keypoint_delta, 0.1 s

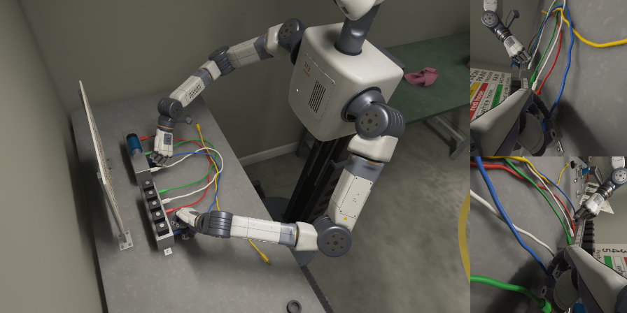R -222 991 788, -55 82 -14, 41 12 -90, 0, tips 18 36 106, 19 54 108, 6 44 72, -10 40 63, -21 39 57. L -95 991 492, -50 84 -23, 41 0 -91, 0, tips 18 -37 105, 19 -54 107, 7 -45 62, -10 -42 56, -22 -42 50. Base. Camera 1026, 7 76 64, 100 -9 0

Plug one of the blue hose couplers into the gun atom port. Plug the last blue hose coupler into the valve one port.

R497500499502500498502500498t502518489i503483487m500500497r500500497l501500498 L497499498500500500499500500t502482490i504516489m500501501r499500500l500500500 B500500500
